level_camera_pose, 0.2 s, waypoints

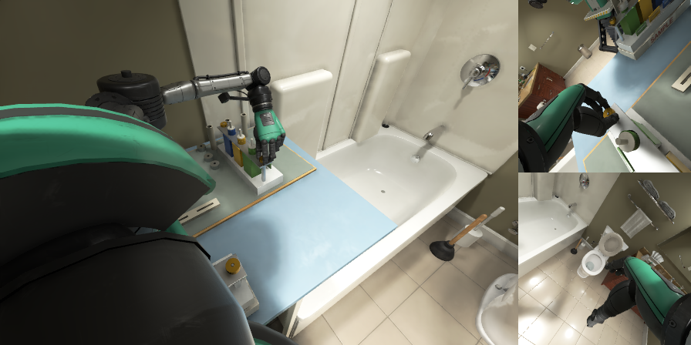R 584 44 -138, 0 100 0, 76 0 65, 96, tips 15 -12 123, 21 106 124, 4 106 125, -13 107 122, -28 104 102. L 7 408 500, 1 100 -1, -31 1 95, 7, tips 32 -37 122, 22 -65 126, 5 -52 122, -10 -43 56, -22 -42 51. Base. Head 50 42. Camera 555, -2 69 73, 100 3 0
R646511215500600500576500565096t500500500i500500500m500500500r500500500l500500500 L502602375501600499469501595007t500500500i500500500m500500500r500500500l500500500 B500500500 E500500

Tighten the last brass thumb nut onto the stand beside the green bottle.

L501602374500600500485500599001t478470486i498523491m501502497r499501500l501501501 E499499
